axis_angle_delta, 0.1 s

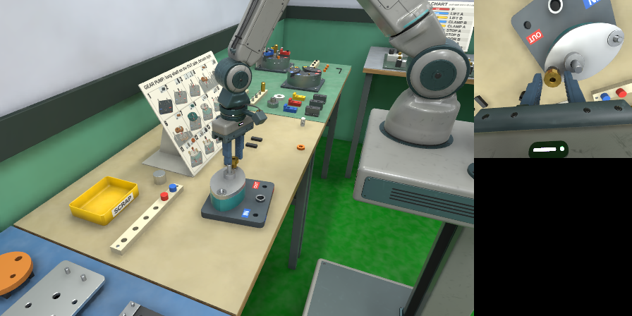R 482 164 101, 0 0 -100, 28 96 1, 35. Base. Camera 177 831 550, 34 -78 -52, -92 -40 0

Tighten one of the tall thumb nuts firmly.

position: 0.0 0.0 0.0; rotation: 0.00 0.00 -1.00 7.2; gripper: 1.8
base: 0.0 0.0 0.0
